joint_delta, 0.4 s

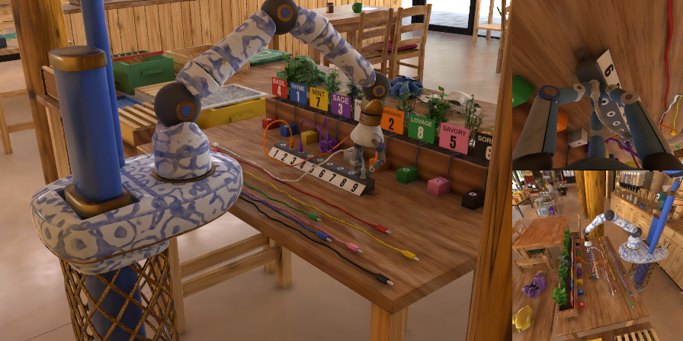R joints 6 51 -17 86 24 53 -160, 551 -127 873, -6 12 -99, -59 79 14, 3, tips 0 -17 143, 3 5 145, -5 1 144. Torso joints 576. Base. Camera -537 -1203 1505, 52 77 -38, 82 -57 -4

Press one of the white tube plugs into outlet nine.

R501492500504496507503537t500528482i464476459m537481462 B500500500
